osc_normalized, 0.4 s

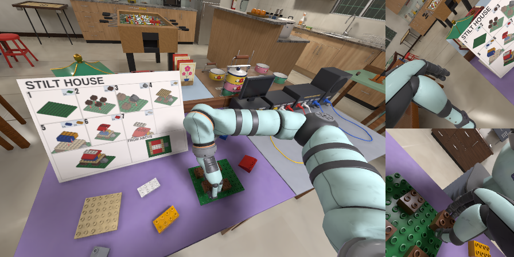R 369 -183 829, 0 0 -100, -100 -1 0, 26, tips 13 20 104, 17 58 105, 3 58 105. L 395 337 1154, 0 0 -100, -100 0 0, 81, tips 13 10 103, 18 -89 104, 3 -90 105. Base. Head -21 29. Camera 224 -32 1243, 65 -31 -69, -34 -93 10

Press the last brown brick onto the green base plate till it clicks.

[-0.012, 0.011, -0.029, -0.004, 0.000, -0.036, 0.72, 0.000, 0.000, 0.000, 0.000, 0.000, 0.000, 0.000, 0.000, 0.000, -0.001, 0.002, 0.000, 0.000, 0.000, 0.000, -1.00, 0.000, 0.000, 0.000, 0.000, 0.000, 0.000, 0.000, 0.000, 0.000, 0.000, 0.000, 0.000, 0.000, 0.000]
